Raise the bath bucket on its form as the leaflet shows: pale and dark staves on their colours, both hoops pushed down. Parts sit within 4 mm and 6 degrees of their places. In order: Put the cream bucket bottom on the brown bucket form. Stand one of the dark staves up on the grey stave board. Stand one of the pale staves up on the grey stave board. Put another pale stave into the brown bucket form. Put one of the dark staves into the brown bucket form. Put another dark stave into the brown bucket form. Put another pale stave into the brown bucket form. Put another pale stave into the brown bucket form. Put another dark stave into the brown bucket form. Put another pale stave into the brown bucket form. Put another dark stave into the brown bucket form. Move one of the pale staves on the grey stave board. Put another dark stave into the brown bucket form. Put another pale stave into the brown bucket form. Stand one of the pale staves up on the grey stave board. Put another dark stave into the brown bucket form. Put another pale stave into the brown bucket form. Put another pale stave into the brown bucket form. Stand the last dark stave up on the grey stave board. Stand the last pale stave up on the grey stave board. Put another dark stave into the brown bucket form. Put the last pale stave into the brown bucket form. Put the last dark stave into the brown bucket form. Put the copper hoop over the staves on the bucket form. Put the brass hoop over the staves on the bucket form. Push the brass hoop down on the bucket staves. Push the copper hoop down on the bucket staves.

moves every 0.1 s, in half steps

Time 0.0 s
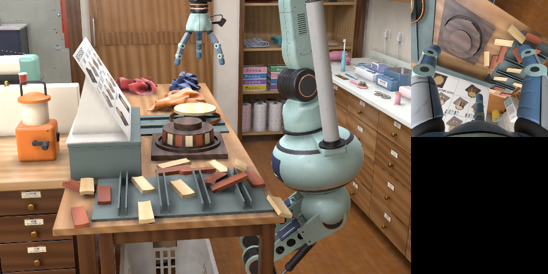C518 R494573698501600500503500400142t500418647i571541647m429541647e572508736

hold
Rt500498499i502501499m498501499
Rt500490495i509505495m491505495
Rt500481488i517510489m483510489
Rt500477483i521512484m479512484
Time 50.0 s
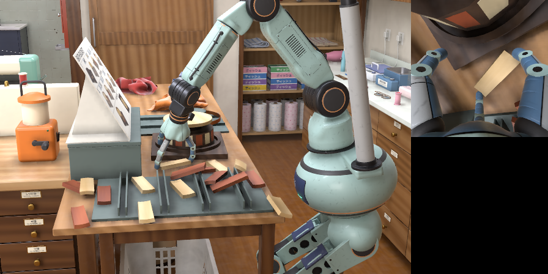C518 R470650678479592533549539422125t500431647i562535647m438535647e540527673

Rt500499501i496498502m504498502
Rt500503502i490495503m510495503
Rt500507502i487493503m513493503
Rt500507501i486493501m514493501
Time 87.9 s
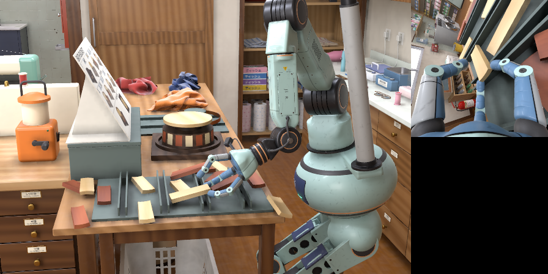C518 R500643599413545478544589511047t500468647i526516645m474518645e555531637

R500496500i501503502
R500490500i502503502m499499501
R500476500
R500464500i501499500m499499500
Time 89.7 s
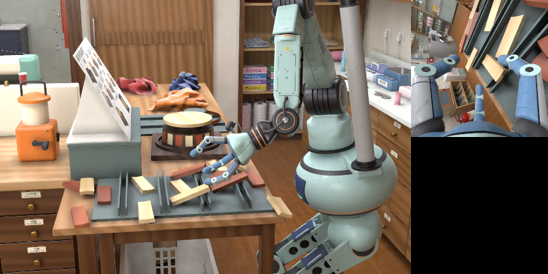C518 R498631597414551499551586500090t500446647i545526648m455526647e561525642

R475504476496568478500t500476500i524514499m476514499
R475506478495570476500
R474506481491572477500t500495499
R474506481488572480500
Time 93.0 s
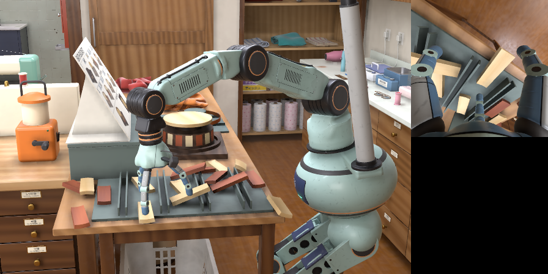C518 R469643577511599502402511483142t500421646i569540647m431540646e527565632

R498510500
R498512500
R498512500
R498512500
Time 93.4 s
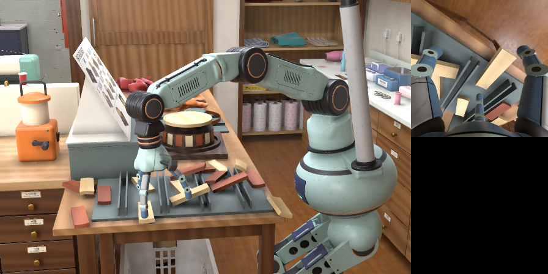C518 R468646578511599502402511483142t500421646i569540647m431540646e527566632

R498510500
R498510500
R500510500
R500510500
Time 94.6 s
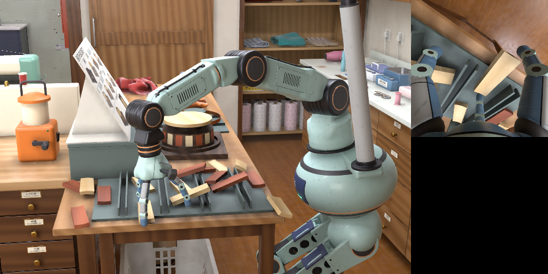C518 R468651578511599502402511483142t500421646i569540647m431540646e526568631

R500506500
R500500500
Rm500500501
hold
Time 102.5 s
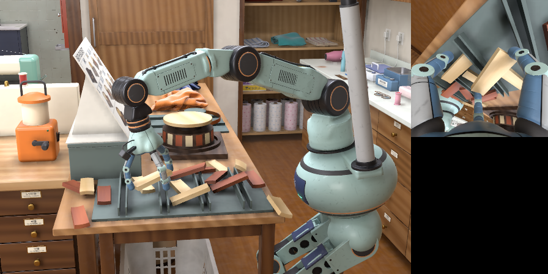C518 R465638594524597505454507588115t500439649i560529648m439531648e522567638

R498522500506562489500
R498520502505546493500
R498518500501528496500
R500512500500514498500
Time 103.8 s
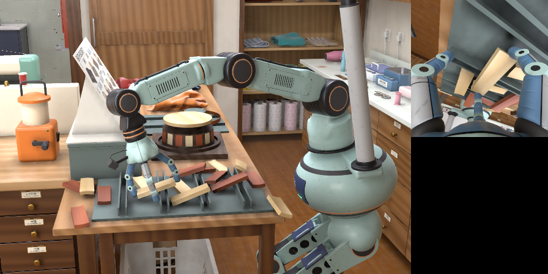C518 R465645595531595498489506599115t500439649i560529648m439531648e519571641

R498506502
R500506500
R500506500
R500506500
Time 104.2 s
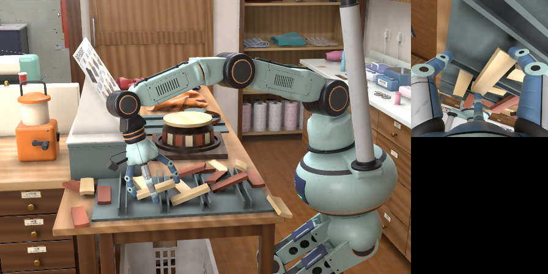C518 R465646595531595498489506599115t500439649i560529648m439531648e519572641

R500500500
hold
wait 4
Rt500499500i489498501m512497502
Rt500493499i496502501m505501501
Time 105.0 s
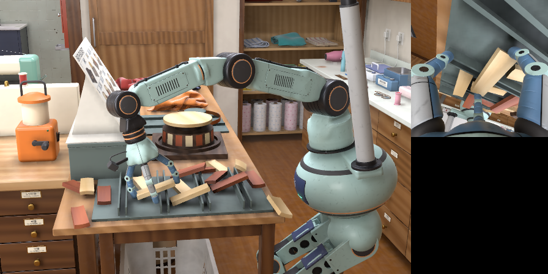C518 R465646595531595498489506599115t500439649i560529648m439531648e519571641

Rt500486499i505507500m497506500
Rt500486498i508508499m494507499
Rt500490498i507508498m494507498
Rt500495499i504505499m496504499
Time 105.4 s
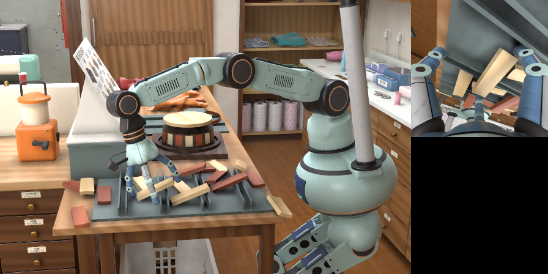C518 R465646595531595498489506599136t500424647i567537647m434537647e519571641

Ri501502500m499502500
hold
hold
Ri499500500
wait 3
R500498500
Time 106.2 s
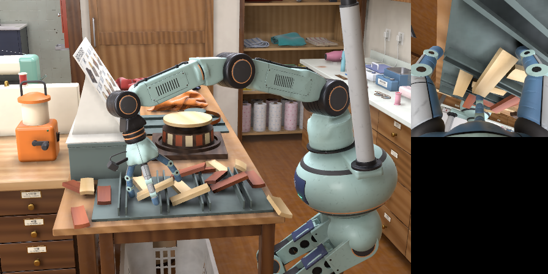C518 R465646595531595498489506599140t500422647i567539647m433539647e519571641

hold
R500496500
R496486499
R491472498
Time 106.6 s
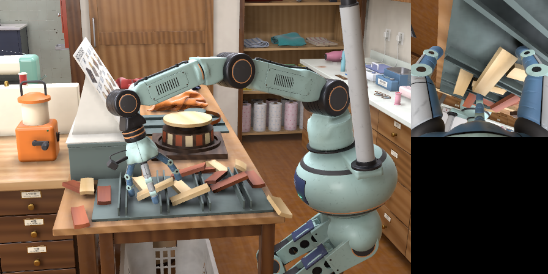C518 R464645595531595498489506599140t500422647i567539647m433539647e519572641

R490454500t500511500i492495500m508495500
R494432503502498500500t500512500i490494500m509494500
R496434513507486503500t500510500i491495500m509495500
R496464529514466508500t500506499i491495499m509495499
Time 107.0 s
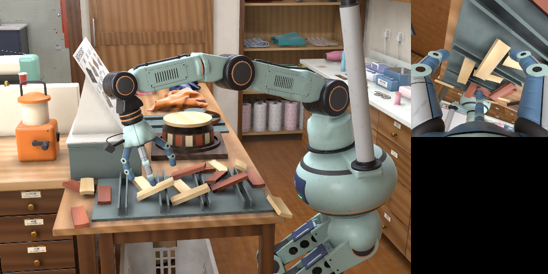C518 R463632596530595501485504599118t500434647i558533647m442534647e519573640

R492490544522448510500t500504500i491495500m509495500
R492504553526440509500t500505500i491494500m509494500
R492508554528434509500t500506500i490494500m510494500
R492504554528432507500t500508500i490494500m510494500
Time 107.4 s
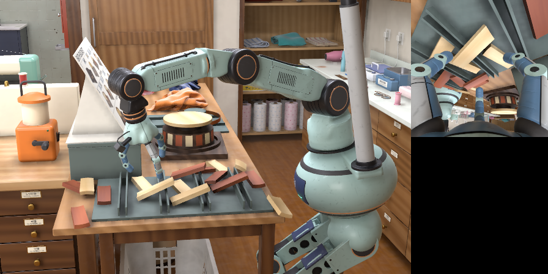C518 R461632607517595527446486583097t500440647i547527647m452527647e522567638

R492498551529430504500t500508500i490494500m510494500
R489492547531432500500t500508500i490494500m510494500
R488488543532432496500t500508500i490495500m510494500
R489484539534432495500t500508500i495497500m505498500
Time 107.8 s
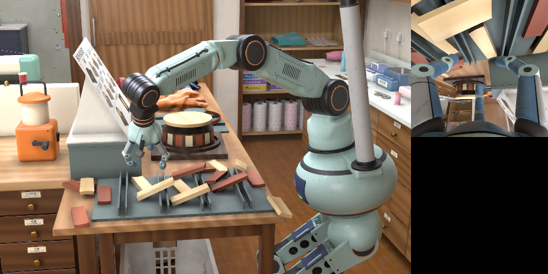C518 R458630618497586551413473542072t500450647i535520647m464520647e527557638

R490482533533432493500t500512500i496498500m504498500
R489480527533434492500t500505500
R488478523535436489500t500505499i490494497m510494497
R489476516536436487500t500503500i499500500m501499500
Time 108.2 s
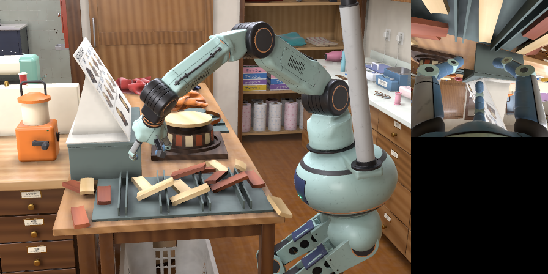C518 R455625625474573563404475488058t500459646i530517646m470518646e533549639

R492476510538438484500t500507499i493496498m508496498
R493476505538438486500t500502500i504502501m496502501
R496476501540440486500t500501501
R499478494540442484500t500500501
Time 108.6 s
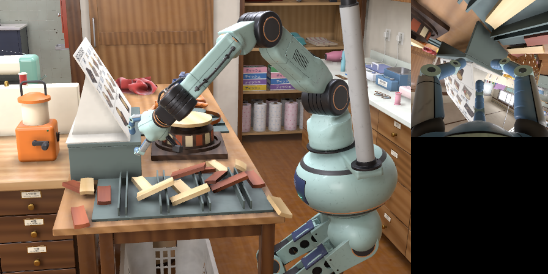C518 R452620627451559564419496442053t500463646i529517646m471517646e538542641

R500482490540442484500
R502482487542442484500
R505482485544444485500
R510486480544444485500
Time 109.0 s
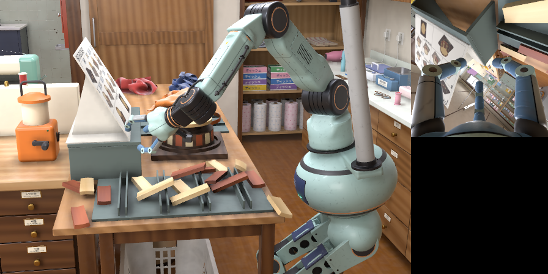C518 R452615624431547555452527416056t500464647i531518646m469518647e543536643

R513488475544446485500
R517490472546446487500
R521494471548446486500
R527498470548446486500
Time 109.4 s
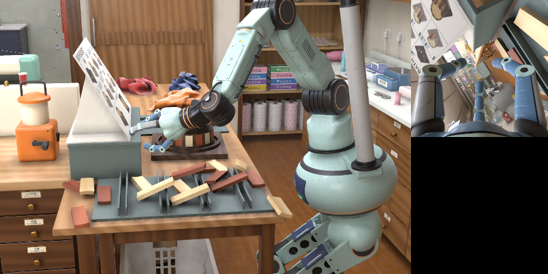C518 R455613617416539538492560420056t500464647i531518646m468518647e548531646

R531500470547446489500
R535502469547448491500
R539506468547448493500
R545510469547448493500
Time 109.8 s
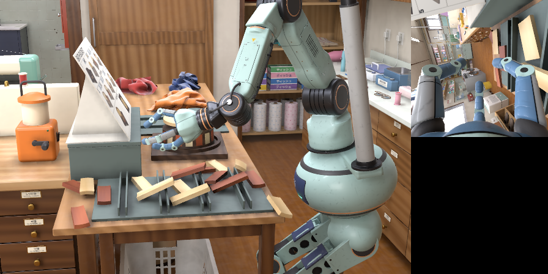C518 R463614610408536516525583450056t500464647i531518647m468518647e552526649

R552512472547446493500
R556514473548446495500
R550528476542454498500
R535552481531468500500
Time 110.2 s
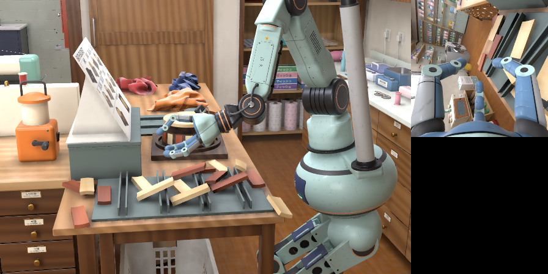C518 R474618603408538493539592495056t500464647i531518647m468518647e556523652

R518564488516482499500
R507556495506492499500
R502538500
R500520500500500500500
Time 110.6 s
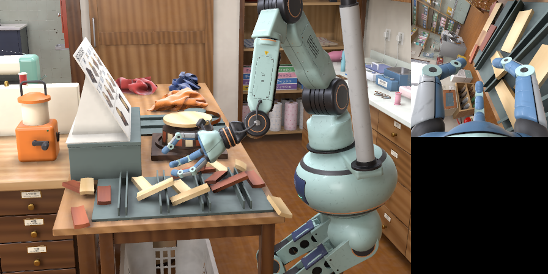C518 R477629602409539488539592505056t500464647i531518647m468518647e552528646

R500508500
hold
hold
hold
R499508504
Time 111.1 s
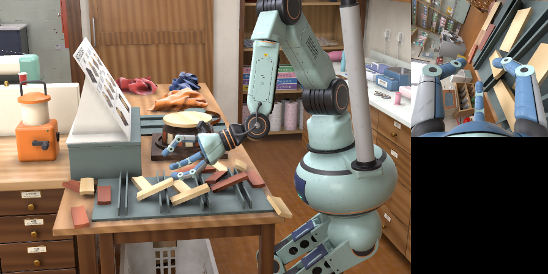C518 R477630602409539488539592505056t500464647i531518647m468518647e551528646

R498518509500502498500
R498526511500504498500
R498528511502504498500
R499522506
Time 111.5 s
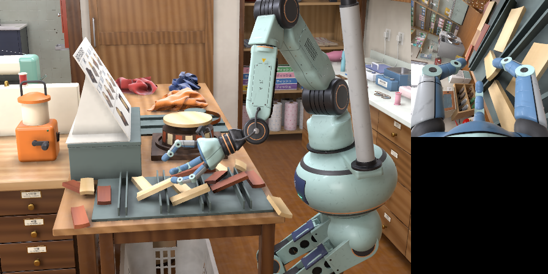C518 R476635604409541490540591505056t500464647i531518647m468518647e549531644

R498514502500502498500
R500506502
hold
hold
hold
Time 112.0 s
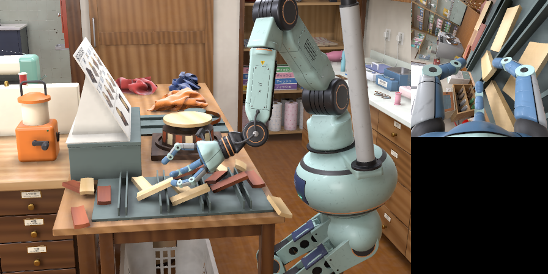C518 R476637604409541491541591504056t500464647i531518647m468518647e548532643

R500504500
R500506500
R500510500
R502512500
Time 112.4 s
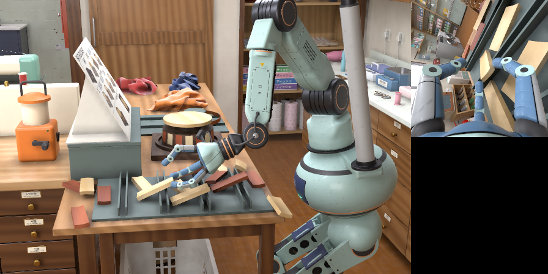C518 R476638604409541491541591504056t500464647i531518647m468518647e548532643

R502512500
R500508500
R500504500
R500502500
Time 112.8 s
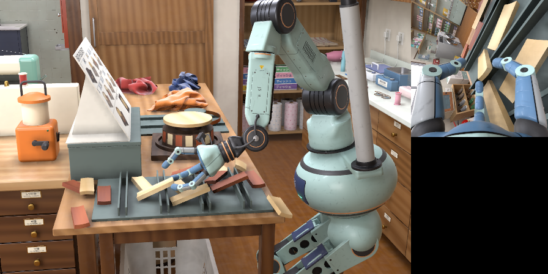C518 R477640604409541491541591504056t500464647i531518647m468518647e547534641

Rt500506500i495497500m505497500
Rt500502500i498499500m502499500
Rt500505498i494496498m507497498
Rt500506500i496498500m504498500
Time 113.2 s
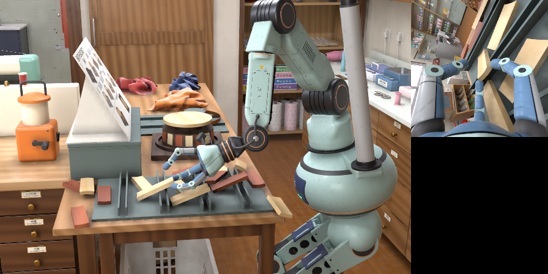C518 R477640604409541491541591504046t500469646i527515646m473516646e547534641

Rt500504500
Rt500503501i500500501m499500501
Rt500501500i498499500m502499500
Rt500504499i494497498m507496498
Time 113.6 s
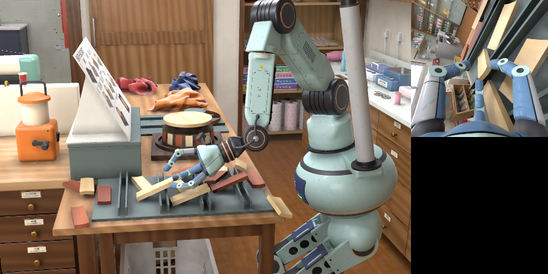C518 R477640604409541491541591504041t500473647i525514647m474515647e547534641

Rt500507497i489494496m511494496
Rt500508497i488494495m512494495
hold
Rt500502499
hold
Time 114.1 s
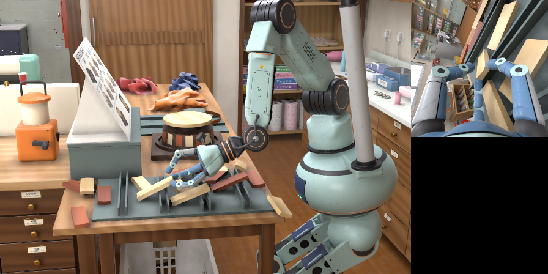C518 R477640604409541491541591504032t500481643i524510645m476510645e547534641

hold
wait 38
R492488500502500487500
R484474501503500475500
R476464503504500460500
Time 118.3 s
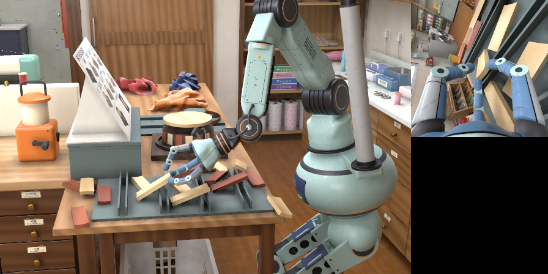C518 R475637604415552492552585506032t500481643i524510645m476510645e549530646

R469460500507500452500
R469464496505500452500
R470470494504500458500
R473476495503500463500i490498497
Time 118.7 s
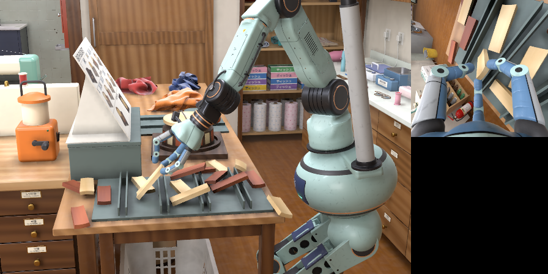C518 R468630604436577495577564508032t500481643i524510645m476510645e552524655

R475480497504500467500
R477484498502498471500
R489494496500498482500
R498500498
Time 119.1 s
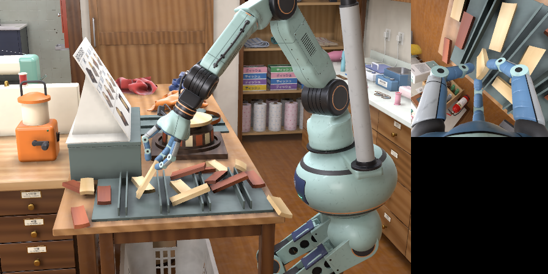C518 R465628603450587495586550509032t500481643i524510645m476510645e549525656

hold
hold
hold
hold
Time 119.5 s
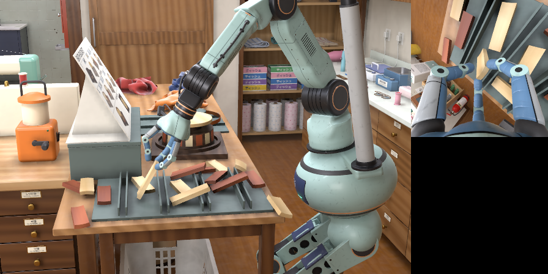C518 R465628603450587495586550509032t500481643i524510645m476510645e549525656

R500486500
R500470500
R500450502
R500432502
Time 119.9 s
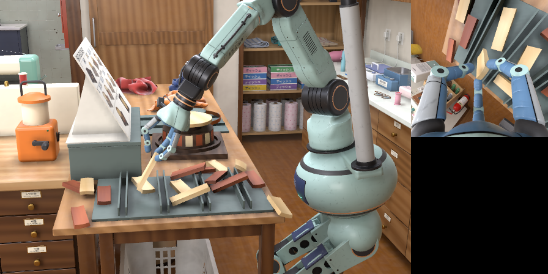C518 R465620603450587495586550509032t500481643i524510645m476510645e551523658

R500412500
R500402502500502498500
R501410514495512497500
R499428529491524498500
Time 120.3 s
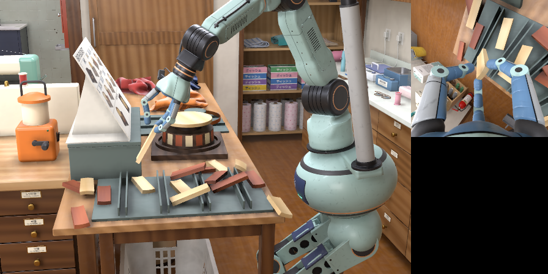C518 R465601605451587495587549502032t500481643i524510645m476510645e557519663

R495454548485540495500
R494478562476554494500
R493490569475562495500
R497494566476562494500
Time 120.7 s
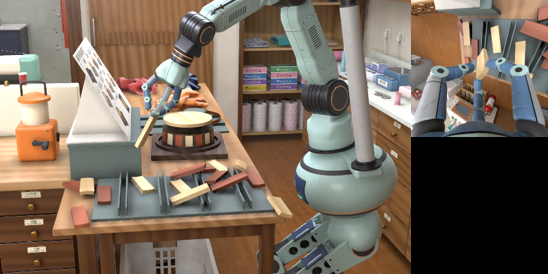C518 R464595618454589500581542459032t500481643i524510645m476510645e560516668

R496496564476562494500
R496498562477562496500
R498498562477562496500
R499498559477562498500
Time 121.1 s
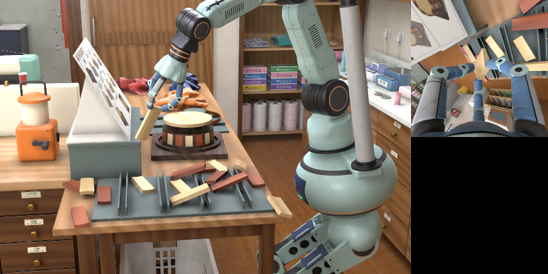C518 R464595632457590505553529421032t500481643i524510645m476510645e562515672

R499498557477562498500
R501500557479562498500
R501500557479562498500
R501500557479564498500
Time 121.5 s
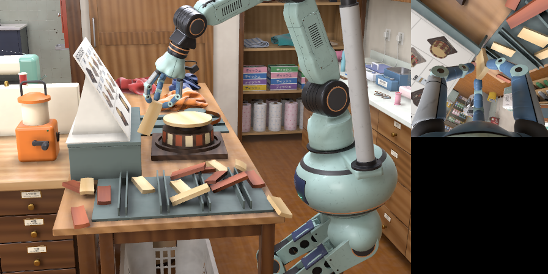C518 R464595645462592509511514402032t500481643i524510645m476510645e563514675

R503500555480564500500
R504502552480564500500
R506502552482562500500
R506502552482564501500
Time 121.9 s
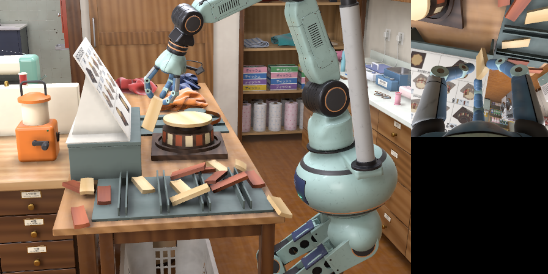C518 R465595656467594512464499407031t500481643i524510645m476510645e565513677

R506500552482566501500
R508500549482564501500
R507502547482564501500
R508502549482564503500
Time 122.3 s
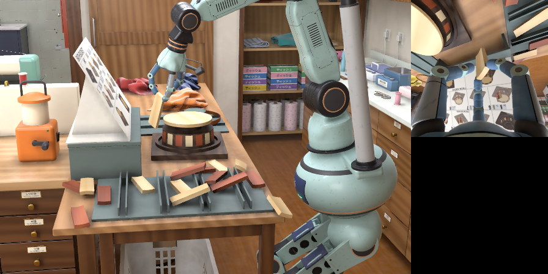C518 R467596667472595514424487436031t500481643i524510645m476510645e566513679

R510502549484564503500
R511502547484564503500
R511502545484564503500
R513502544486566503500
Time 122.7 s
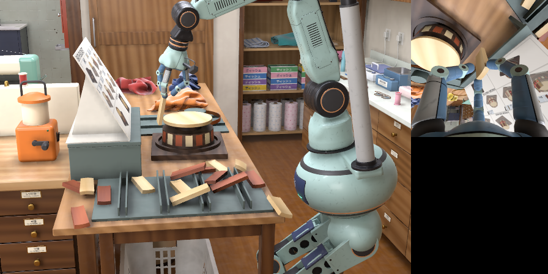C518 R469596677477596515404480481031t500481643i524510645m476510645e567512681

R515502544486566503500
R515502544486566503500
R515500544486564503500
R516500542488564502500
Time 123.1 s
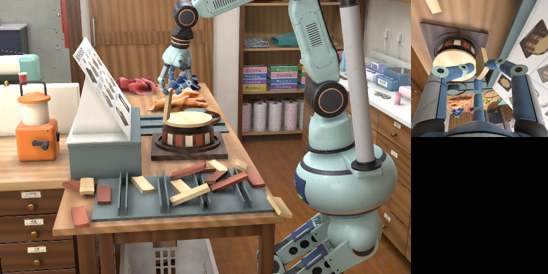C518 R473596687483597515407478531031t500481643i524510645m476510645e567512682

R518502539489566504500
R518502539489566504500
R520500539490564502500
R520500539490566502500
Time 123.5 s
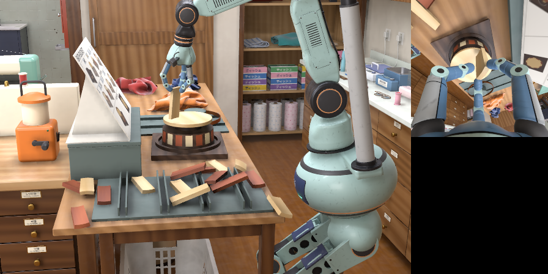C518 R477597695488598515434481573031t500481643i524510645m476510645e569512683

R521500537491566504500
R523500536491566504500
R525498536491566504500
R525498534493566503500
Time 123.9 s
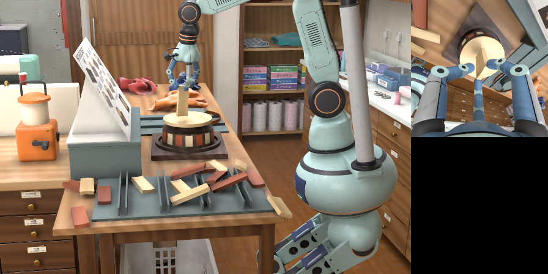C518 R482596703492599513478486597031t500481643i524510645m476510645e571511684

R527500531492564502500
R526500530492566502500
R528498531494566501500
R530496529494566501500
